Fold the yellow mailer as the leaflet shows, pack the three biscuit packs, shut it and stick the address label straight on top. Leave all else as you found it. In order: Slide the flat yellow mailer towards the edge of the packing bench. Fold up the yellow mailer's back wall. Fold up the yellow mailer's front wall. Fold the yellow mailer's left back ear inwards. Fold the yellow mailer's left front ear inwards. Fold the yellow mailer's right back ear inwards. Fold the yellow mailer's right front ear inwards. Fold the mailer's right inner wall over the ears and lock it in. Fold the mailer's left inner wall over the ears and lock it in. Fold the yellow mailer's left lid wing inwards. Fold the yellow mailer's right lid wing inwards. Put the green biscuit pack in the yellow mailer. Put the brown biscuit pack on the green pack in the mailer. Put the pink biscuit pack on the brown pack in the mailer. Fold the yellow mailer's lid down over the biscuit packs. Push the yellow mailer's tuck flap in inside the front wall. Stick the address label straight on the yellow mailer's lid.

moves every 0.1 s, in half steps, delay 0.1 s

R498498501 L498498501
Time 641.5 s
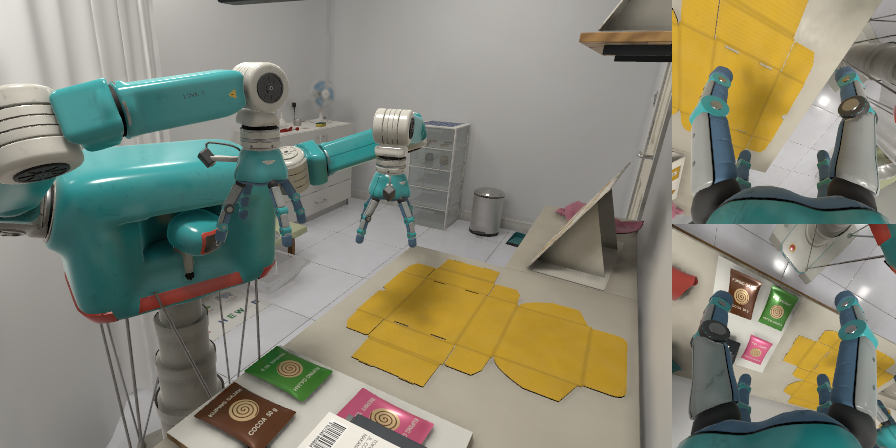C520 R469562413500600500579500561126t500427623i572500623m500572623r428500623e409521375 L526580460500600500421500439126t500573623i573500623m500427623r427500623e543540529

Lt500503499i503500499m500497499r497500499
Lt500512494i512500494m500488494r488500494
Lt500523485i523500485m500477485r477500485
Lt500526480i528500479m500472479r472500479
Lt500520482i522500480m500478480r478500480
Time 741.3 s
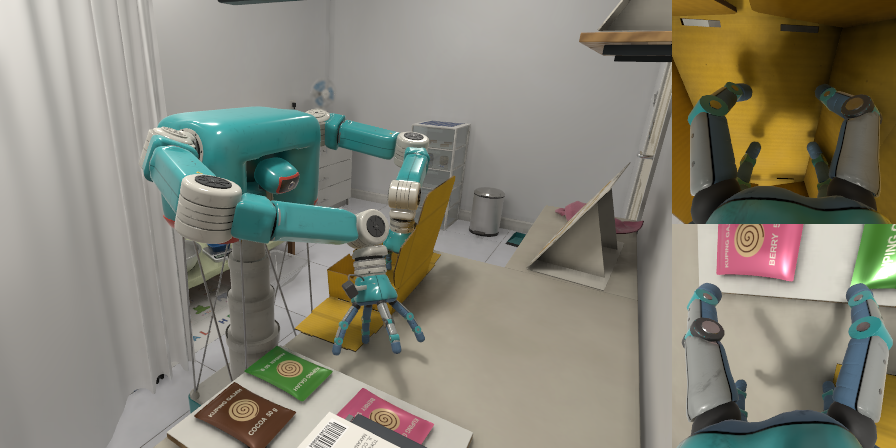C520 R520618415514587452477550584126t500419618i581500618m500584617r419500619e447554415 L541625497500600500595500530089t500551623i552500623m500449623r449500623e554557566

R457482521510502508500m500497502
R427494538518506512500
R414500544520508516500
R414502547521508517500e465492483
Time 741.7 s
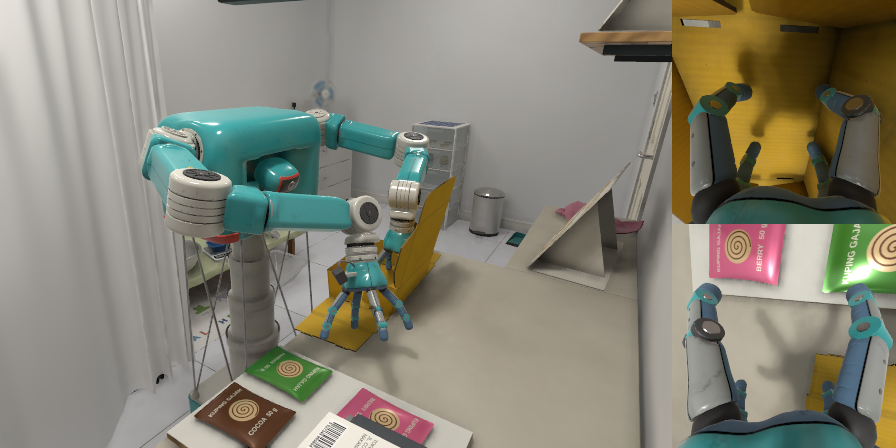C520 R512614419508590458476543587126t500419618i581500618m500582618r419500619e443551412 L541625497500600500595500530089t500551623i552500623m500449623r449500623e554557566

R414502547521506517500
R415500546520506516500
R414500544520508516500
R414502544521508517500
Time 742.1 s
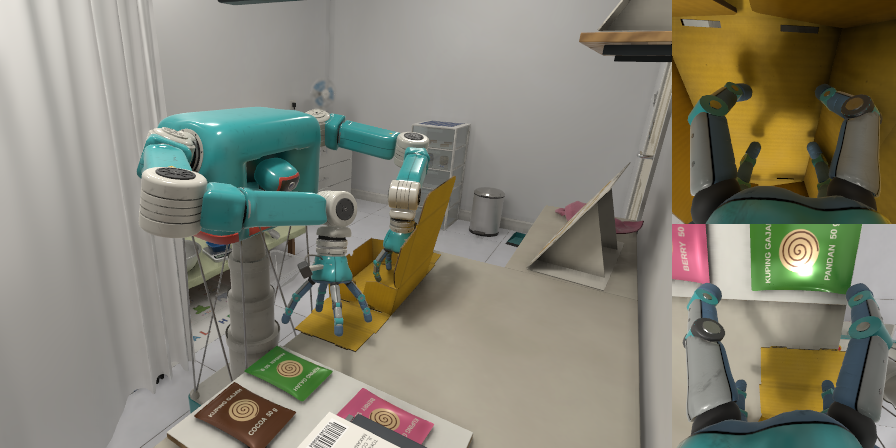C520 R494615429496596471476527593126t500419618i581500618m500581618r419500619e434550408 L541625497500600500595500530089t500551623i552500623m500449623r449500623e554557566

R415502546521506517500
R415502546521506517500
R415502546520508516500
R429502537518506512500
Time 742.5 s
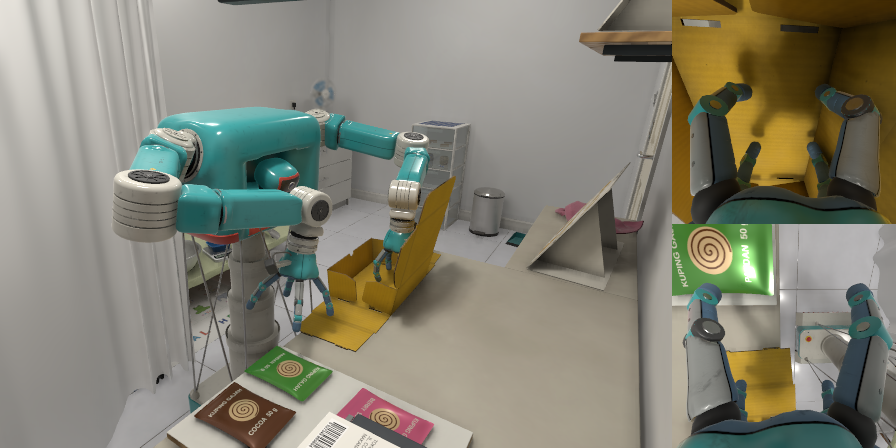C520 R475616439483598487479509597126t500419618i581500618m500581618r419500619e425551406 L541624497500600500595500530089t500551623i552500623m500449623r449500623e554557566

R461500521510504508500
hold
hold
hold
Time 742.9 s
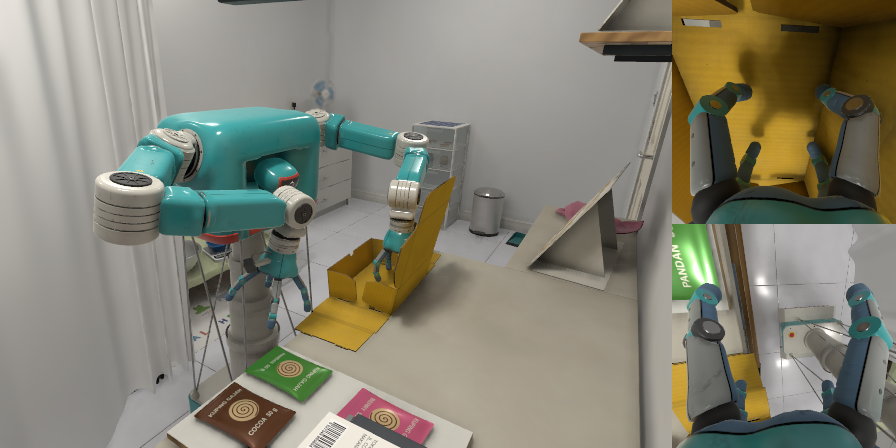C520 R466616444476597495482500598126t500419618i581500618m500581618r419500619e420552405 L541624497500600500595500530089t500551623i552500623m500449623r449500623e554557566

R486504504501500497500t500494495i507500495m500506495r493500495 L478506503500506500500
R472512509t500485488i516500489m500515489r484500489 L460516505500512500500
R466516510502500496500t500481485i520500485m500520485r480500485 L467524505
R468514509501500494500 L488524503
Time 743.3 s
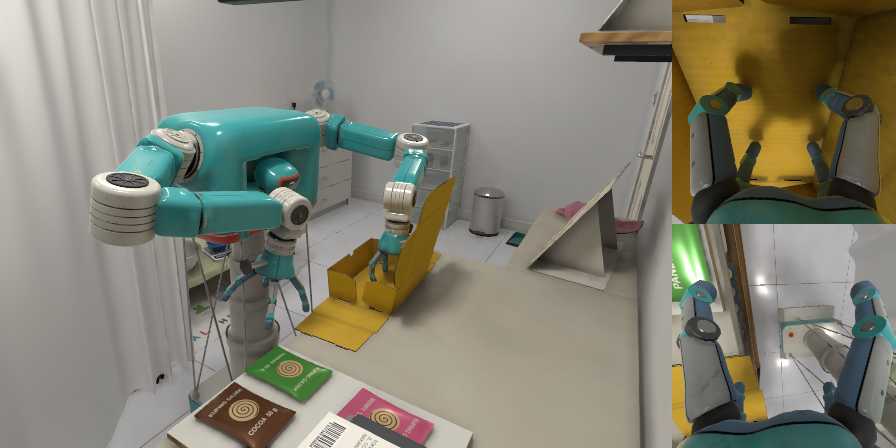C520 R463618445477597496482500598126t500413614i587500615m500586615r414500615e418552404 L537627497500600500597500526089t500551623i552500623m500449623r449500623e554559566

R468514509501502494500 L497516502
R468516509501502494500t500496497
R468516509e474498498
R471518510499500496500 L497516502500500500500r499500501
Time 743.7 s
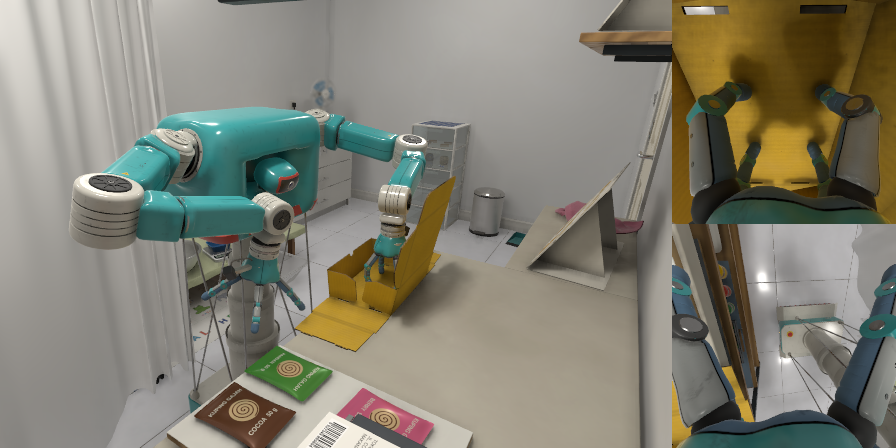C520 R456621447481598497483500599126t500401605i600500604m500602603r400500605e411553404 L535628497500600500597500525089t500551623i552500623m500449623r449500623e554560565

R483534504502500492500i501500499 Li499500501
R493552500502500489500 Lm500499501
R501560497502500489500
R503560498501500487500 Lr498500501
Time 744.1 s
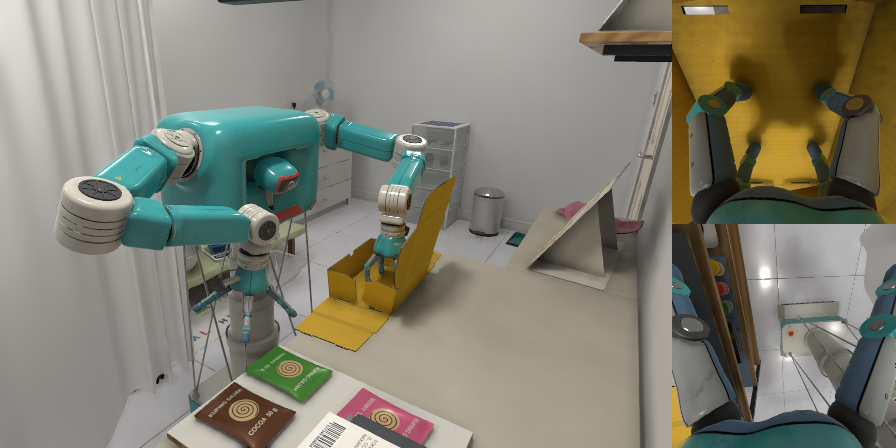C520 R452629448487599498483500599126t500398603i601500603m500602603r400500604e407556404 L535628497500600500597500525089t500551623i552500623m500449623r449500623e553559565

R507552496501500487500
R512538492502500489500 Li498500501
R520522487502500489500
R525508484501500490500 Lm500499500
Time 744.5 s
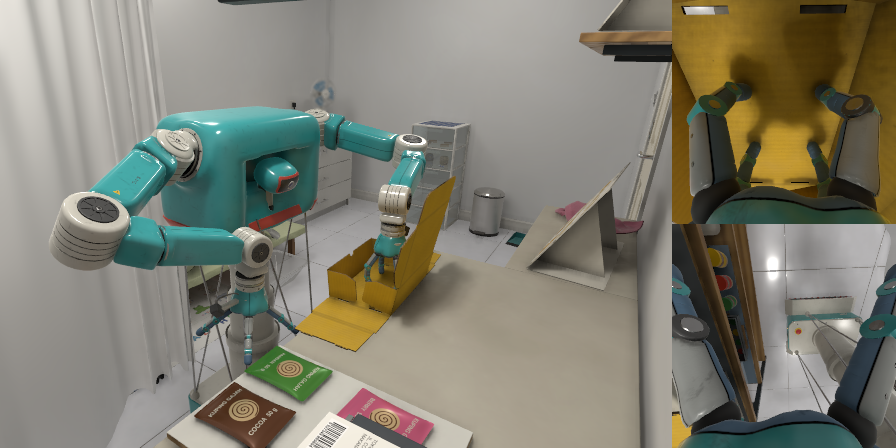C520 R454641448495600499483500599126t500398603i602500603m500602603r400500604e404562405 L535628497500600500597500525089t500551623i552500623m500449623r449500623e554559566

R518484488
R508462497501500502500 Lr497500501
R503452501499500506500e511470495
R501450502499500506500 Li498500502
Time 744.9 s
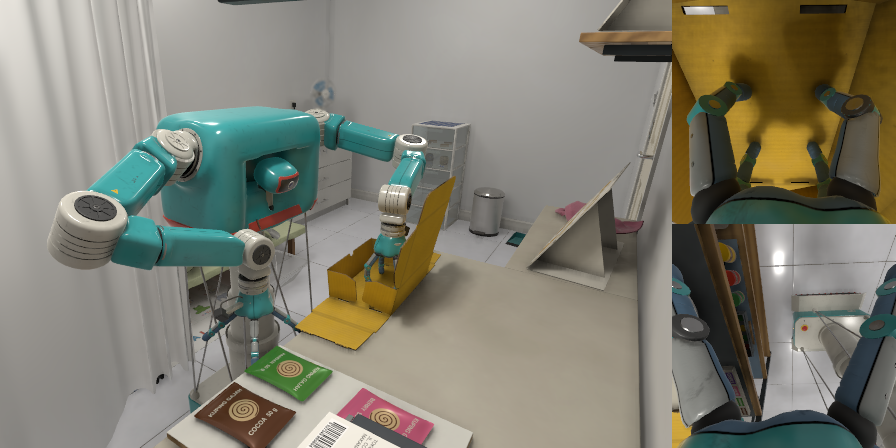C520 R458638445499600500483500599126t500398603i602500603m500602603r400500604e403561405 L535628497500600500597500525089t500551623i552500623m500449623r449500623e554559566

R502448503500500507500r498500498
R503446505500500507500 Lr497500500
R509442511500500507500r498500498 Lm500499500
R513438513498502508500r498500498 Li497500501r496500500
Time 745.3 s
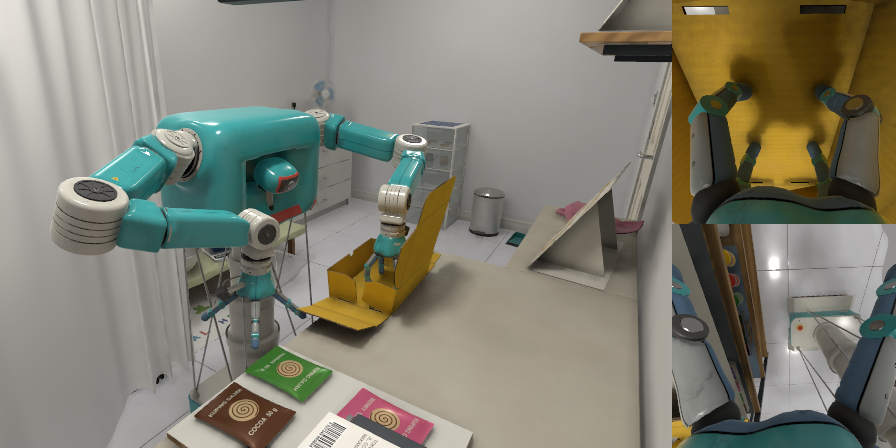C520 R458628446494600499483500598126t500398603i602500603m500602603r399500604e406555404 L535628497501600500597499525089t500551623i552500623m500449623r450500623e553559565

R518436517497502507500
R523438521499500506500r497500497
R529440529501500504500
R534446533r497500497e554478505
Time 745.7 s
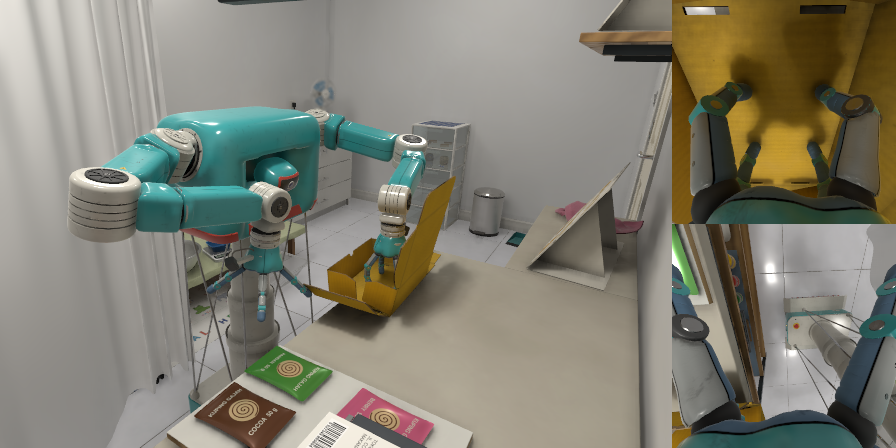C520 R461615450489599497483501599126t500398603i602500603m500602603r399500604e413550404 L535628497500600500597500525089t500551623i552500623m500449623r449500623e553559565

R540452539502500499500 Lr496500500
R538460540502500496500
R525476527
R508490509
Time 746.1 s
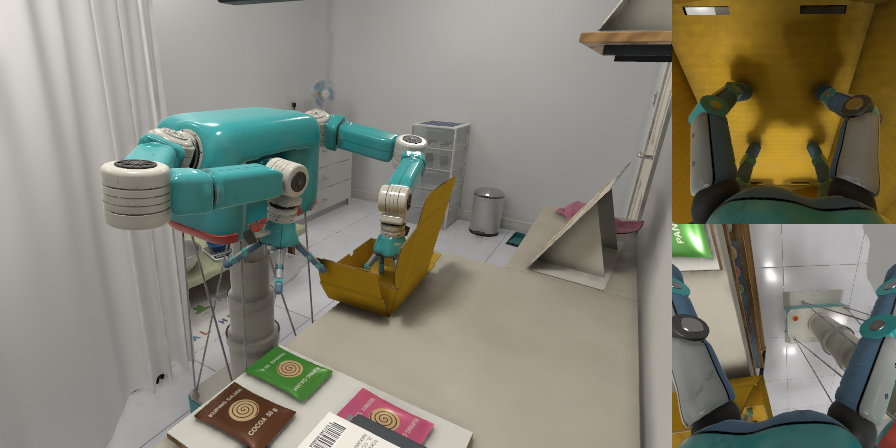C520 R469605458489599498483500599126t500398603i602500603m500602603r399500603e425546406 L535628497500600500597500525089t500551623i552500623m500449623r449500623e554560565

Rr498500497 Lr495500501
hold
R503502498501496497500t500504502i496500504m500497503r503500503
R517514482507480486500t500512510i487500510m500489509r508500507
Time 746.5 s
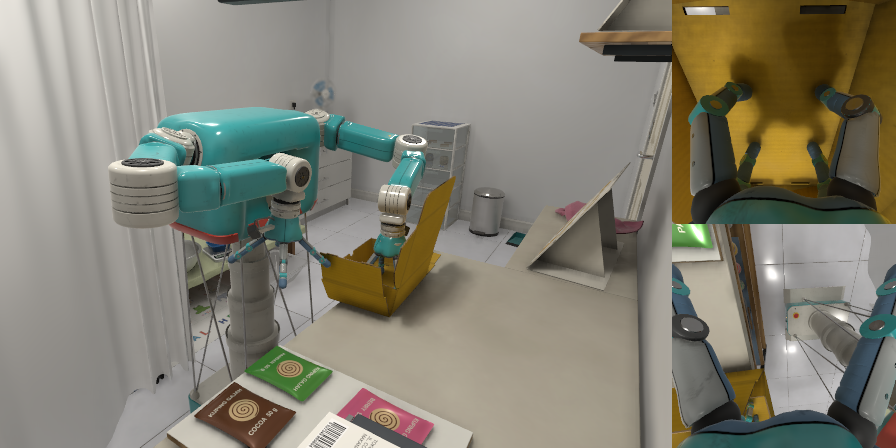C520 R470604459489599498484500599126t500398603i602500603m500602603r398500603e426546406 L535628497500600500597500525089t500551623i552500623m500448623r449500623e554560565

R530524469516466473500t500512509m500489508r507500505
R533520466520468475500t500511508i488500508m500488508r504500502 Lr495500500
R532510476521478484500t500506504i489500507m500489507r499500498
R530504487521490488500i489500507m500489508r497500496
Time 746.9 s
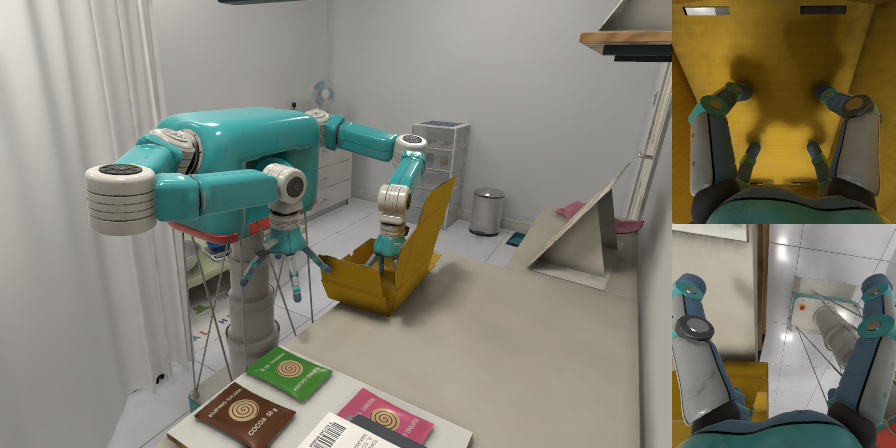C520 R475608454503600507465494594126t500411612i589500613m500590612r410500614e417549404 L535628497501600500597499525090t500551623i551500623m500448623r449500623e554560565

R526504492522496490500t500510507i488500508m500488508r484500485 Lm500501500
R524504496521500491500t500512508i489500506m500488507 Li497500500
R524504496521500491500t500512507i488500504m500487505
R526502495522500490500t500511504i488500502m500488503
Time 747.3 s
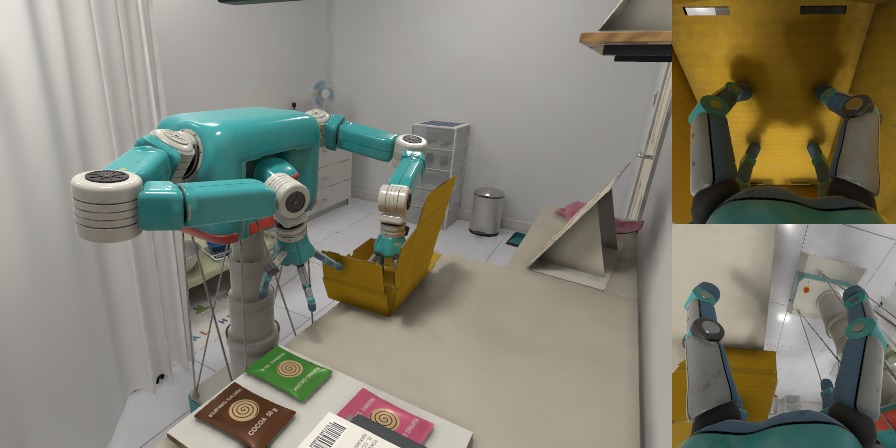C520 R481609452509597523460482590126t500420619i577500621m500578620r402500607e413551404 L535628497500600500597499525090t500551623i551500623m500448623r449500623e554560565

R526502495522500490500t500509502i489500501m500490501 Li497500501
R524502496521500491500i487500500m500487500
R524502496521500491500t500503500i488500500m500488500
R526502495522500490500t500503500i489500500m500488500
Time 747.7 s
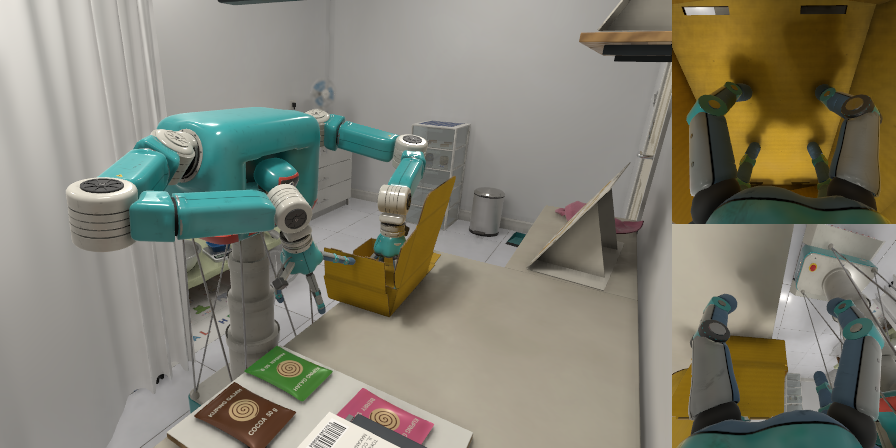C520 R486610452516591538458471586117t500432623i562500623m500563623r398500602e411555404 L535628497500600500597500525090t500551623i551500623m500448623r449500623e554560566

R526502495522500490500t500509500i495500500m500495500
R526502495521500491500t500510500i496500500m500496500
R523502495522500493500t500509500i498500500
R524502496522500493500t500506500m500498500 Li497500502
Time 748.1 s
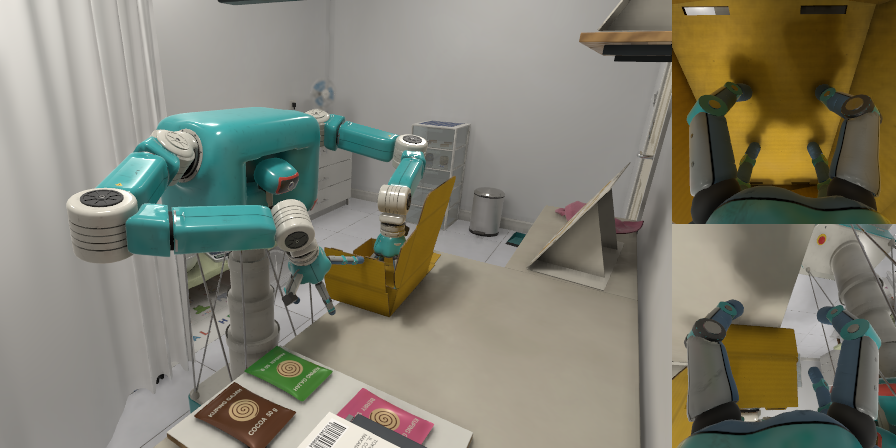C520 R492610451522582552456460581100t500440624i553500623m500553623r397500601e410559404 L535628497500600500597500525090t500551623i551500623m500448623r449500623e554560566

R524502496521502491500t500504500 Lr494500501
R525502498521506491500t500503500 Lm500502501
R524502501522510490500t500499500i498500500m500498500r500500501
R524502501521512488500t500502500i486500499m500485499r508500508 Lm500501500r494500500
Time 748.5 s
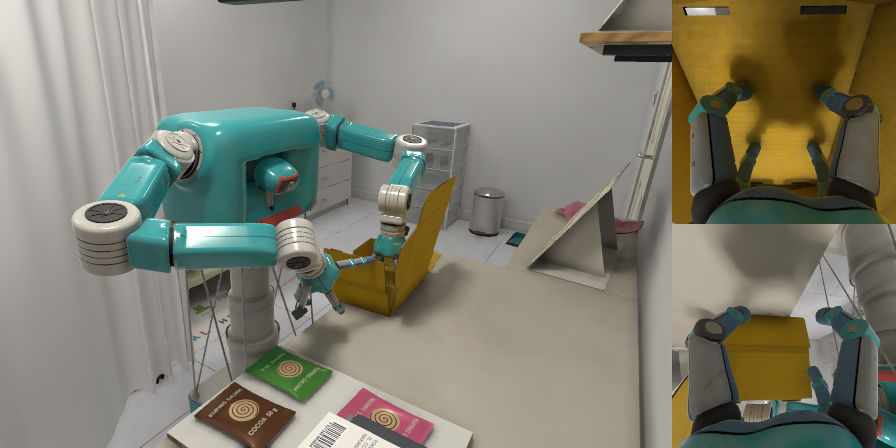C520 R497610451527572564455451574091t500447624i551500623m500552623r397500601e411565405 L535628497500600500597500525089t500551623i551500623m500449623r449500623e554560565

R523502502519512490500t500516499i469500494m500468494r523500518 Lm500500499
R523502502521512491500t500532494i456500485m500456485r540500523 Li497500501
R525500505521512491500t500533491i463500485m500463485r548500519 Lm500499500
R526490521512508492500t500521493i482500494m500482494r555500510
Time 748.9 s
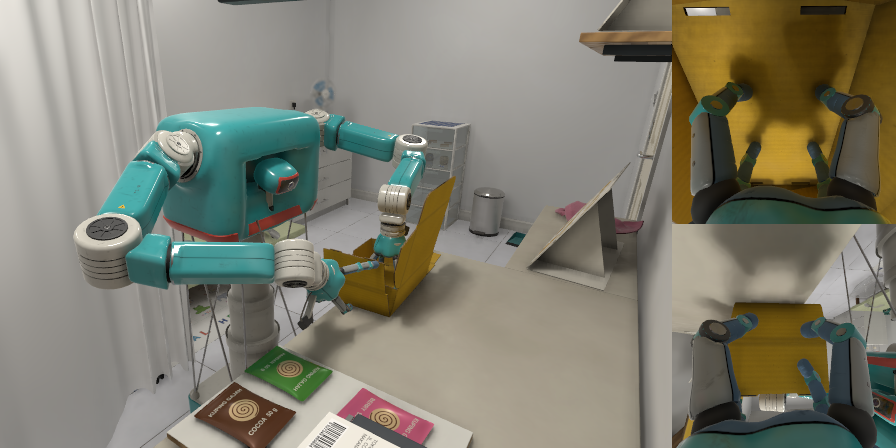C520 R502611452538558572457443570049t500462623i525500619m500525619r415500616e410572407 L535628497500600500597500525088t500551623i551500623m500449623r449500623e554559565

R526482536t500476504i538500511m500538511r525500499
R527476545493500504500t500468507i540500511m500544512r509500495
R527478545487500509500i538500507r496500494
R527480545477500513500r493500496
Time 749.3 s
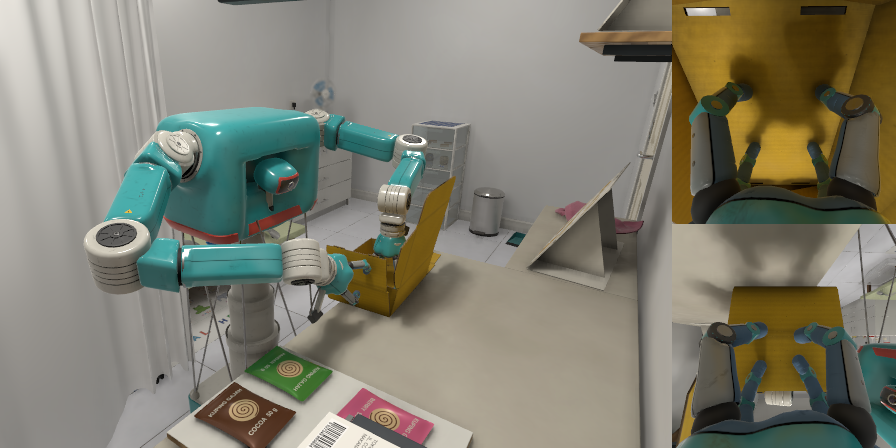C520 R508608458542555572458441569060t500460623i533500623m500533623r460500624e414573408 L535628497501600500597499525089t500551623i551500623m500448623r449500623e554559565

R526484543472500516500m500509499r492500500
R522492538467500519500m500506500r493500502 Lm500501500r494500500
R518502531464500521500m500506500
R516510528462500522500 Li498500500
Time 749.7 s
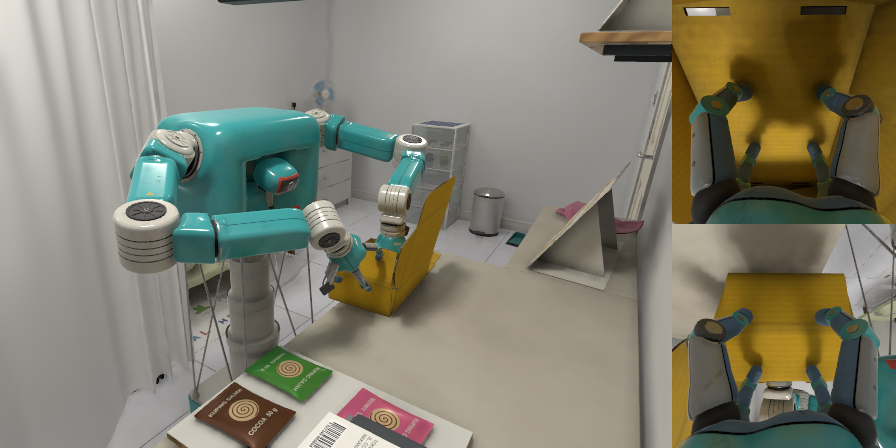C520 R513605467535572560464451580087t500449623i551500623m500549623r451500622e427563408 L535628497501600500597499525089t500551623i551500623m500448623r449500623e554559565

R515518523460500524500
R517526518460500524500m500504500
R518532512462500522500
R518536505462500522500
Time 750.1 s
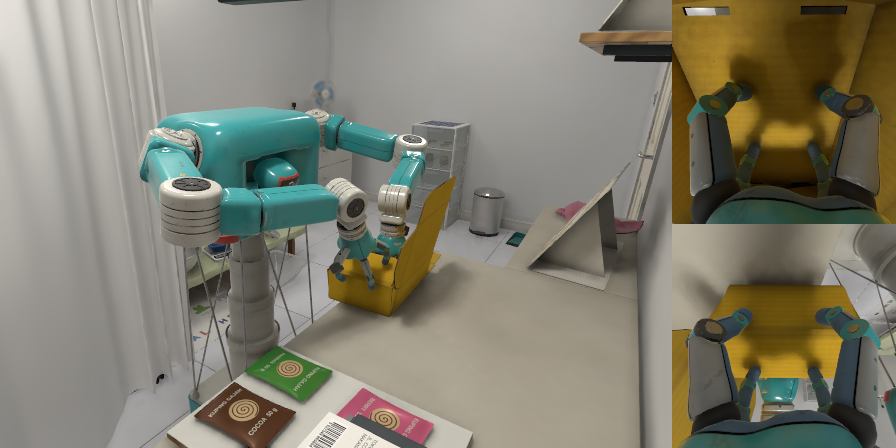C520 R516609471521590537470470591091t500449623i551500623m500553623r449500623e443555413 L535628497500600500597500525089t500551623i551500623m500448623r449500623e554560566

R517534501462500522500m500499500
R516532499460502524500m500498500r499500501 Li498500501
R514528500464502521500m500497500
R509516499478500514500
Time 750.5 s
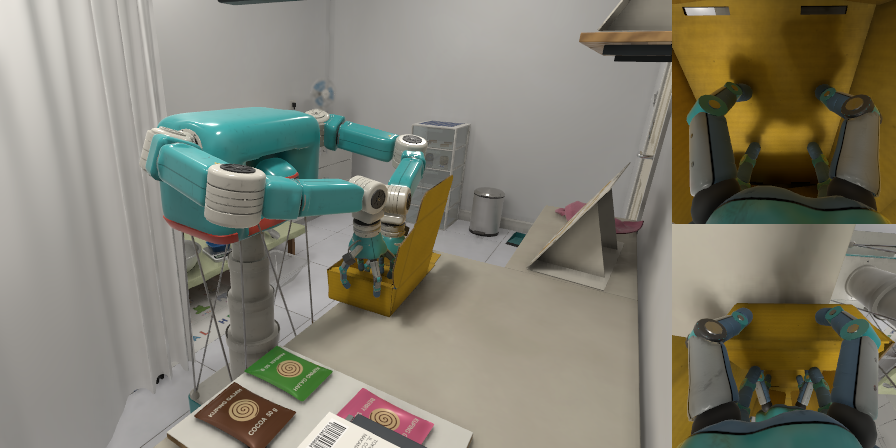C520 R519616472507599510474492596092t500449623i551500623m500554623r449500623e459551423 L535628497500600500597500525089t500551623i551500623m500448623r449500623e554560566

Li498500502
Rm500497500 Lm500501501
R501500497498500501500
hold
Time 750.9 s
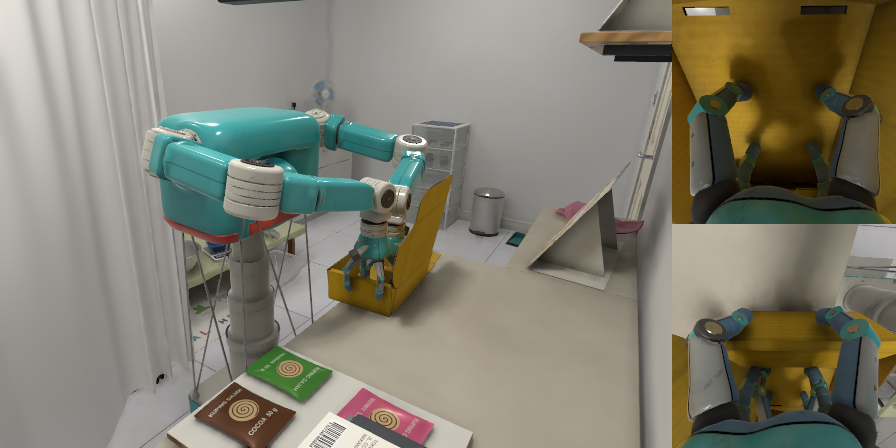C520 R520618471501600500474500597090t500449623i551500623m500553623r448500623e463550427 L535628497500600500597500525089t500551623i551500623m500448623r449500623e554560566

R500500500
R500502500t500503500i495500500m500494500r504500500 Lm500501500
R499508498504500499500t500511500i487500500m500487500r512500500
R497514495508500497500
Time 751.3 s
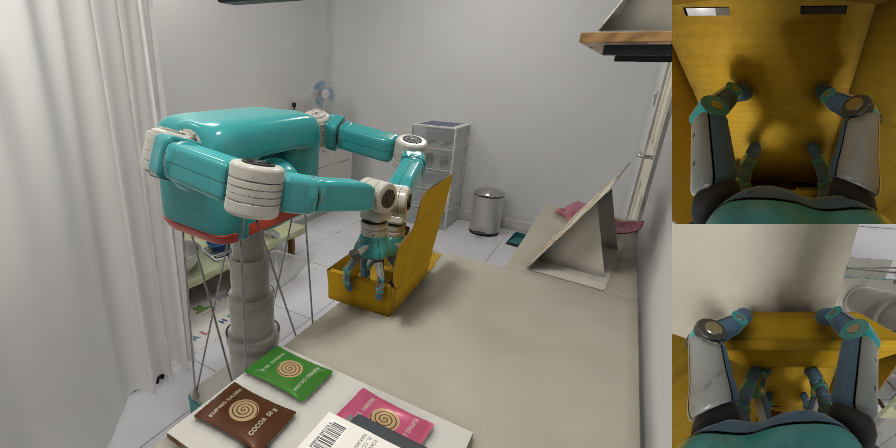C520 R520618471500600500474500597089t500449623i550500623m500552623r448500623e464550428 L535628497500600500597500525089t500551623i551500623m500449623r448500623e554560565

R496516493508500495500t500508500i488500501m500488501r512500500e487506487 Lr495500500
R496516493507500496500t500494499i503500500m500488500r512500499e488504489
R498514494507500496500t500500499i499500500m500499500r501500500e484510487 Li498500501
R497512492507500496500t500505499i494500499m500495499r505500499
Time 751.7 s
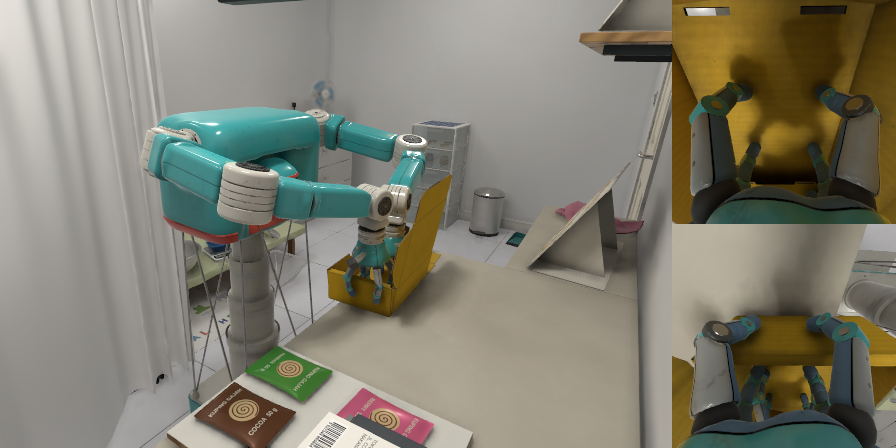C520 R520621470503600505474496597070t500458623i540500623m500541624r459500623e461551425 L535628497500600500597500525089t500551623i551500623m500449623r448500623e553559565

R496512491505500497500t500509499i490500498m500494498r506500499
R497512492m500493499r506500499
R496512493t500503500i495500499
R496514491
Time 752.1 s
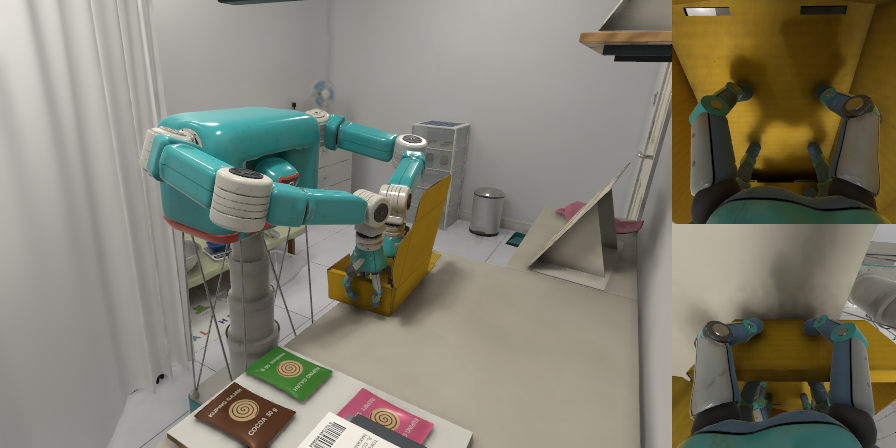C520 R520623470506599510474492596064t500463622i536500622m500540623r461500623e459554423 L535628497500600500597500525089t500551623i551500623m500449623r448500623e553559565

R496518491
R495518489 Lr496500501
R492518488 Li499500501
R492516488
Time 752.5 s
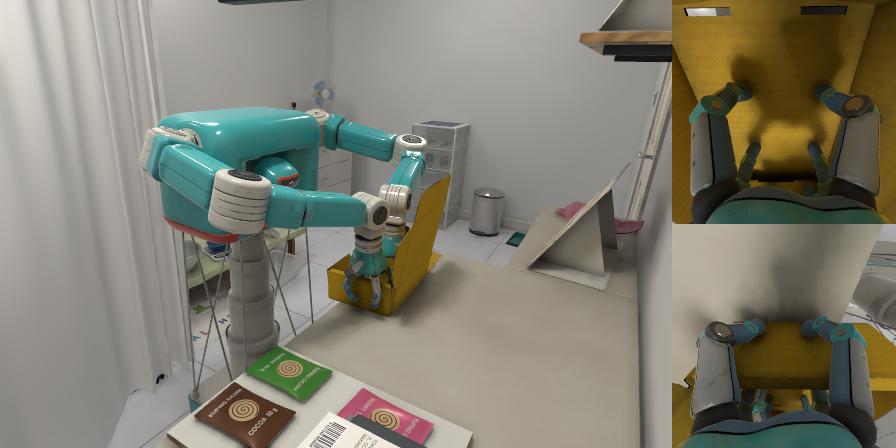C520 R519624469507599510474492596062t500464622i534500622m500540623r461500622e458554423 L535628497500600500597500525089t500551623i551500623m500449623r448500623e553559565

R492516488 Li499500500m500501500
Lr497500500
hold
Li500500501
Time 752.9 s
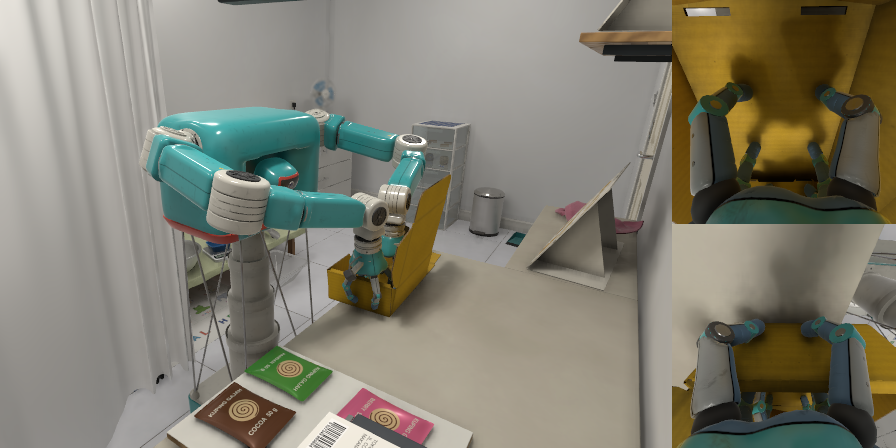C520 R519624469507599511474492596062t500464622i533500622m500540622r461500622e457555422 L535628498501600500597500525089t500551623i551500623m500449623r448500623e554560565

hold
hold
hold
Lr498500500
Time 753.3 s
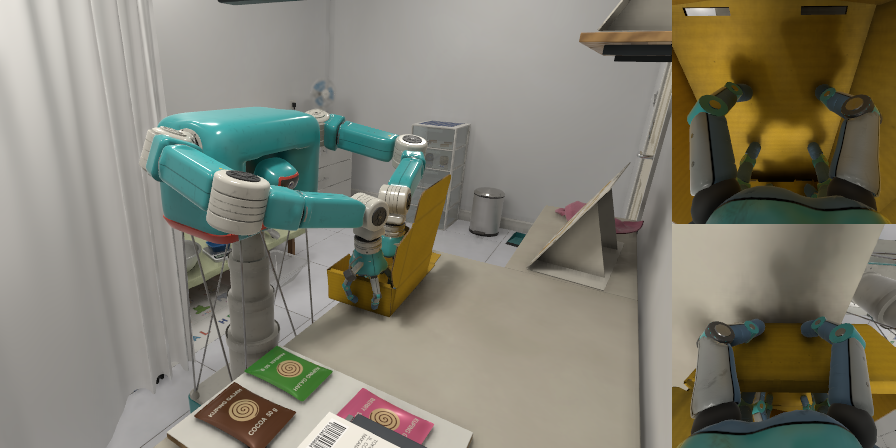C520 R519624469507599511474491596062t500464622i533500622m500540622r461500622e457555422 L535628497500600500597500525089t500551623i551500623m500449623r448500623e554560565

hold
hold
R494514487
hold
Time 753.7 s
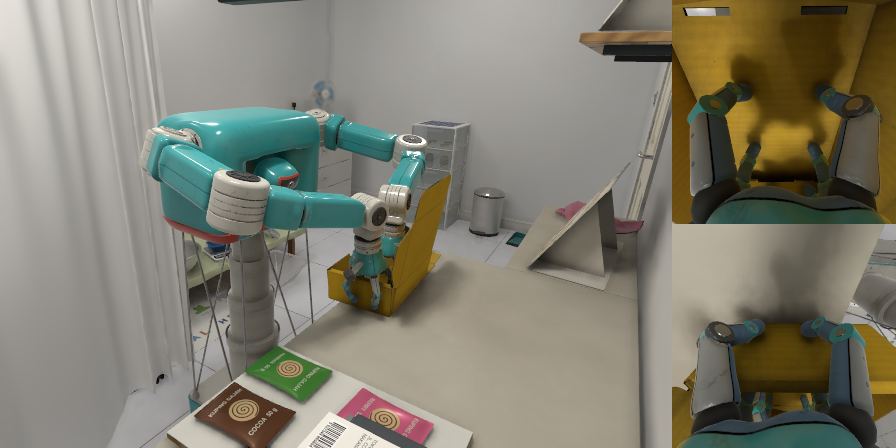C520 R519624469507599511474491596062t500464622i533500622m500540622r461500622e457555422 L535628497500600500597500525089t500551623i551500623m500449623r448500623e554560565

R491512487
L498512501r499500501
L499484503t500501500
R494510487 L498450501500498500500i501500502
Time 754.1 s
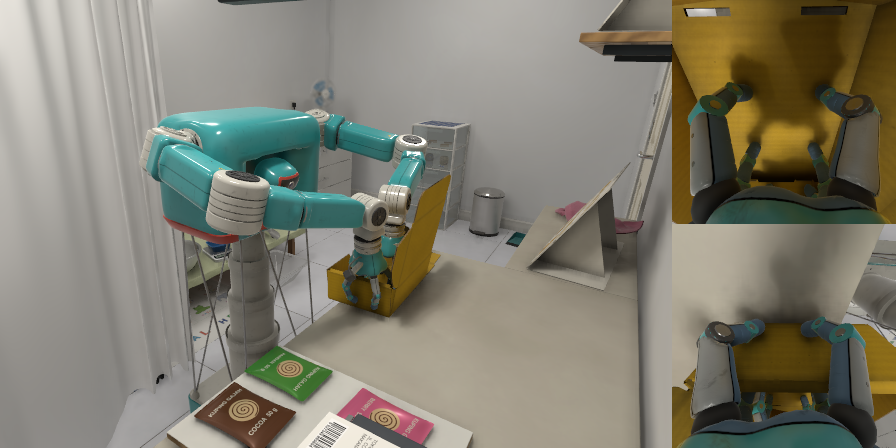C520 R519624469507599511474491596063t500464622i533500622m500540623r461500622e457555422 L535628497500600500597500525089t500551623i550500623m500449623r447500623e553560565

R496506493i498500500r505500500 L483420497i501500500r502500500
R495504496t500501499i496500499m500492499r507500499 L462414496m500499500e500448488
Rt500503500i494500500m500490499r508500499 L444420499
Rt500504499i493500499m500489498r509500498 L430434503
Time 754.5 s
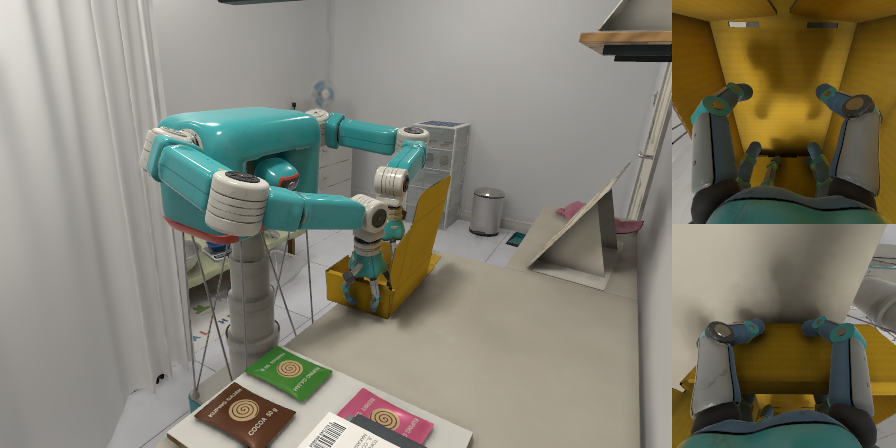C520 R519625467506599510474492596062t500464622i534500622m500540623r462500623e457554422 L531614497500600500597500526089t500552623i551500624m500450623r448500624e554552565

Rt500504499i492500498m500488498r510500498 L413458507t500499500
Rt500505499i491500498m500486497r512500498 L405480508500502500500
Rt500505499i490500498m500485497r513500498 L409498486489508498500
Rt500506498i489500497m500484496r514500497 L426510460478514495500
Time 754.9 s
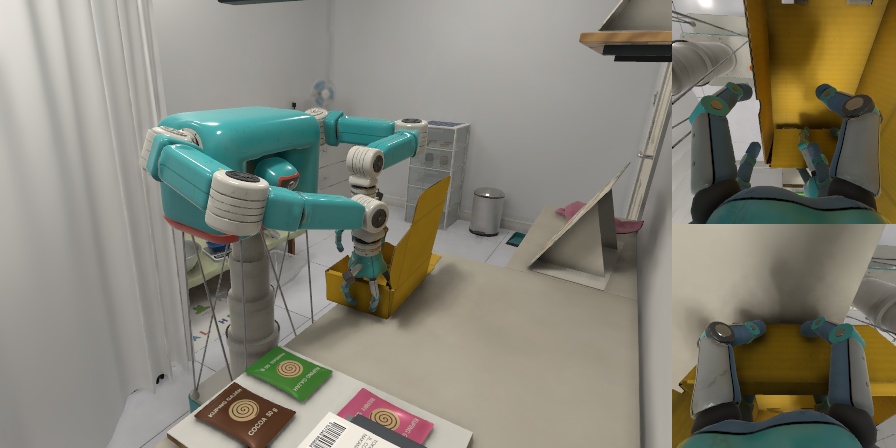C520 R518625467506599509474492596060t500465622i532500622m500538623r463500622e457554422 L514605498500600500597500525089t500551623i551500624m500449623r448500623e552546559

Rt500507498i487500496m500484496r514500496 L454520451478514495500
Ri486500496m500483496r515500496 L477526458484510498500
Rt500508498i485500495m500482495r516500495 L492530474493506500500
Rt500509498i484500495m500481495r517500495 L500528488
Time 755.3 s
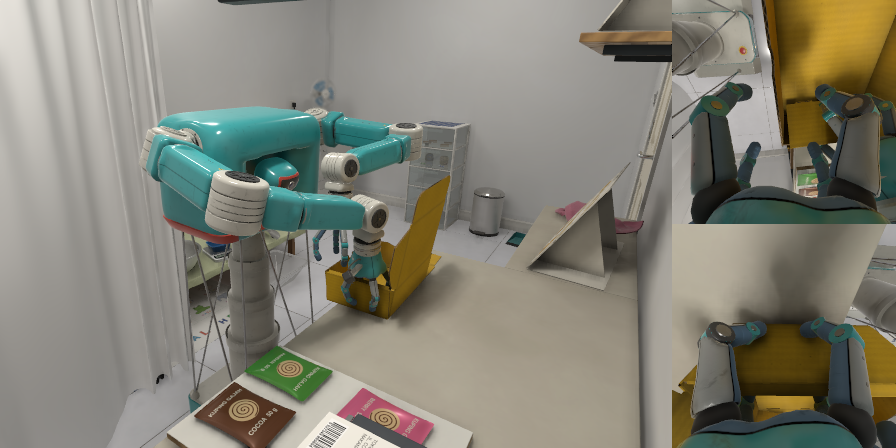C520 R518625467506599509474492596057t500466622i532500621m500536622r465500622e457554422 L503609489503599486599500517089t500551623i551500624m500449623r448500623e547549552

Rt500510497i483500494m500480494r518500494 L501516497
Rt500510497i481500494m500479494r519500495 L500504500
Rt500511497i480500493m500479493r519500494
Rt500512496i479500492m501478492r520500493 L498500501
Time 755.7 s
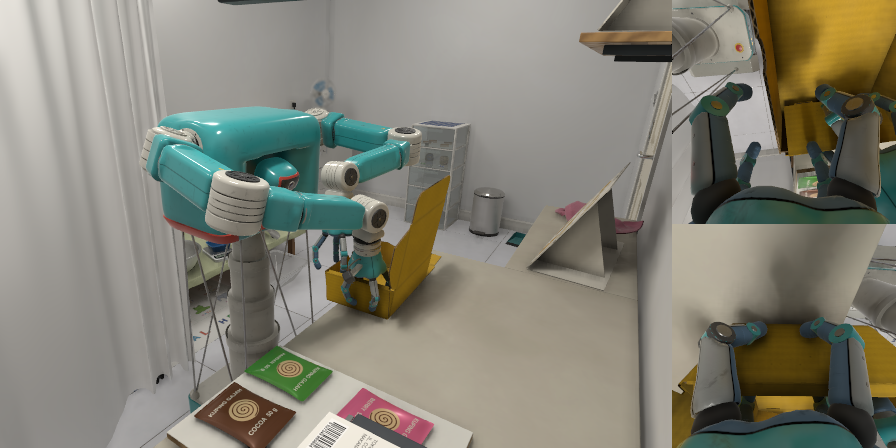C520 R518625467506599509474492596054t500467622i532500621m500535622r467500622e457554422 L503613487502599485599500516089t500551623i551500624m500449623r450500623e546552551

Rt500513496i478500492m501477492r521500493 Lr498500500
R499502498497502502500t500514496i476500491m501476491r522500492
R499504498495502503500t500514495m500474490r524500491
R499506498t500515495i475500490m500474490r525500490 Lr498500500
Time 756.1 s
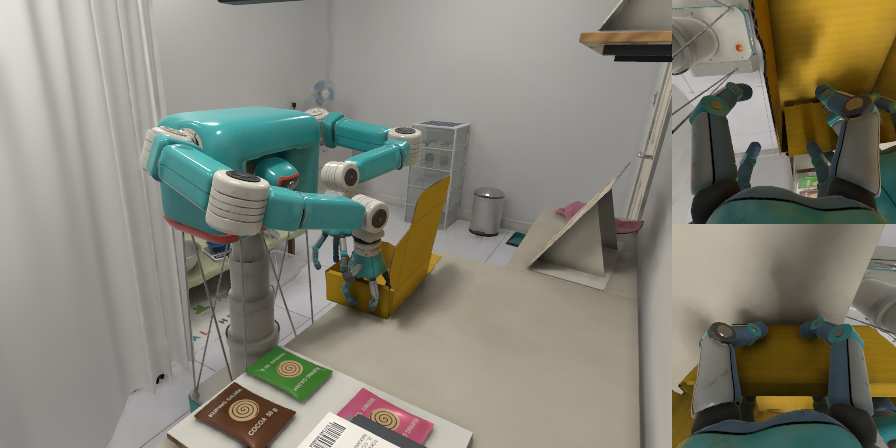C520 R518625467505600509474493596052t500468622i531500621m500533622r468500622e457554422 L503613487502599485599500516089t500551623i551500624m500449623r450500623e546552552

R498508497495502503500t500516494i474500489m500473489r526500489
R498508497493502504500i473500488m500472488r527500489 Lr498500500
R498510497t500517493i472500487m500471487r528500487
Rt500518493i471500486m500471487r529500487 Lr498500500
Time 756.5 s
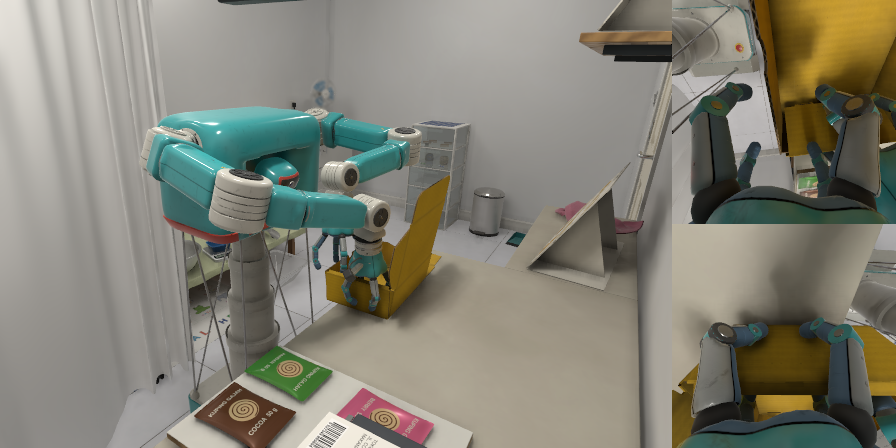C520 R518625467504600506475495597050t500468621i531500621m500532621r468500621e458554423 L503613487502599485599500516089t500551623i551500624m500449623r449500623e546552552

Ri470500485m500470486
Rt500519492i469500485m500469485r530500486
Rt500520492i468500484m500468485r531500485 Lr497500500
Rt500521491i467500483m500467484r532500484
Ri466500482m500466483r533500483
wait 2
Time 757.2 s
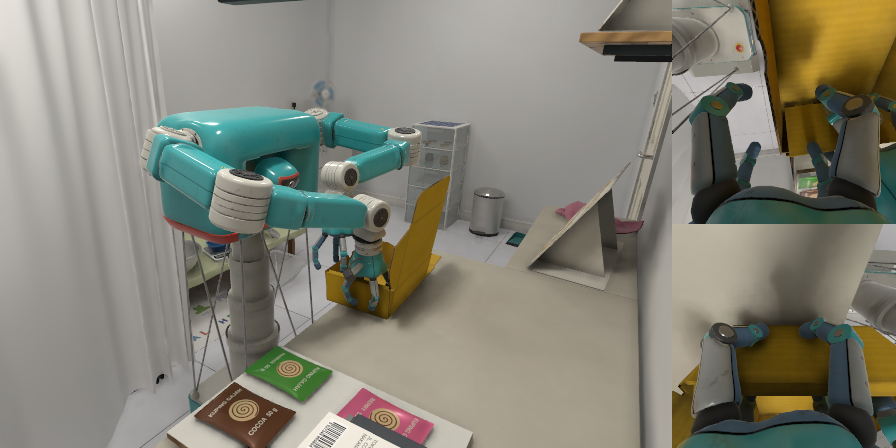C520 R518625467504600506475495597049t500469621i531500621m500532621r469500621e458554423 L503613487502599485599500516089t500551623i551500624m500449623r449500623e546552552

Rt500515494i473500488m500473489r526500489 L499484498
R498508497t500509497i482500494m500482494r517500494 L498474497500502500500
R498508497498500501500t500504499i488500497m500489497r510500497 L497480492r499500500
Rt500501500i493500499m500493499r506500499 L495496489r501500500
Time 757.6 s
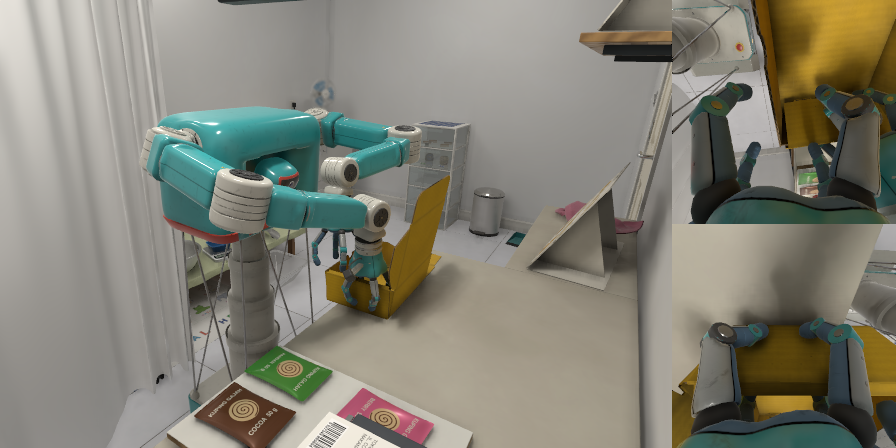C520 R518625467504600506475495597050t500469621i531500621m500532621r469500621e458554423 L503610487502599485599500515089t500551623i551500624m500449623r447500623e546550551

R497508495500500500500t500499500i496500499m500497499r503500499 L495508492r502500500
Rt500498500i498500499m500499500r500500501 L498514497
Rt500497501i499500500m500501501r498500501 L500510500
R497508495500500500500t500497501i500500501m500502501r497500501
